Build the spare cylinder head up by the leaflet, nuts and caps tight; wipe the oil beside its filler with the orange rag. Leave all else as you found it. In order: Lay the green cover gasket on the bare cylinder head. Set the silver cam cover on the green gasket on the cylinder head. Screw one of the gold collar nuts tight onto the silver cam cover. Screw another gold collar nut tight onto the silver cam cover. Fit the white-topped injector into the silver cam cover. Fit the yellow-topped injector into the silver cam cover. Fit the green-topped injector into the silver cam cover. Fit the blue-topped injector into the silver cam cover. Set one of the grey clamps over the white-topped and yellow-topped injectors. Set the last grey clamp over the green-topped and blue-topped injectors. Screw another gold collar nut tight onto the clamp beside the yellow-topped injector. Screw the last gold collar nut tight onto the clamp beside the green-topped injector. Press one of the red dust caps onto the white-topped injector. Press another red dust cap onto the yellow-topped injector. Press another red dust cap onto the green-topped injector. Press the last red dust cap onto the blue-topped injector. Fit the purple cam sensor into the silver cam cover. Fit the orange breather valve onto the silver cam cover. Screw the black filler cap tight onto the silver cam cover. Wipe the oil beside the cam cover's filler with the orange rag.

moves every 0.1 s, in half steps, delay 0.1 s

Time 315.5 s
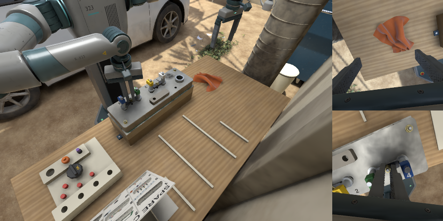C552 R460630360500600500403500478012e389560313 L576614453500600500417500445128e558560535

hold
hold
R496498500500508500500
R496498500500516500500
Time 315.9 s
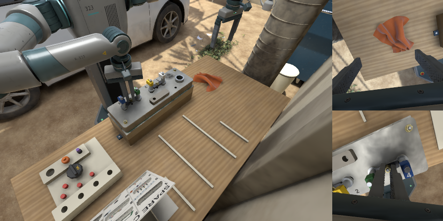C552 R460630360500600500402500479012e389560313 L576614453500600500417500445128e558560535

R496498500500522500500
R496498500498524500500
R496498500498524500500
R496498500500524500500
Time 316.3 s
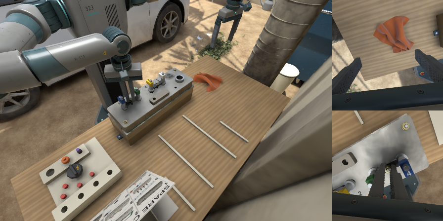C552 R460630360500600500401500490012e390560313 L576614453500600500417500445128e558560535

R498498500500524500500
R498498500500524500500
R498498500500526500500
R496498500500524500500
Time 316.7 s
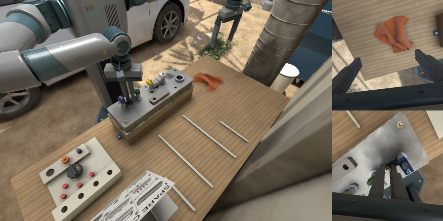C552 R460630360500600500400500502012e390560313 L576614453500600500417500445128e558560535

R496498500500518500500
hold
hold
hold
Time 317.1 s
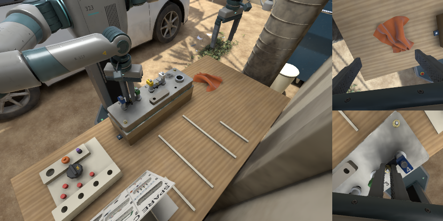C552 R460630360500600500400500509013e389560313 L576614453500600500417500445128e558560535

R498498502500504500510
hold
R498498502500502500500
hold
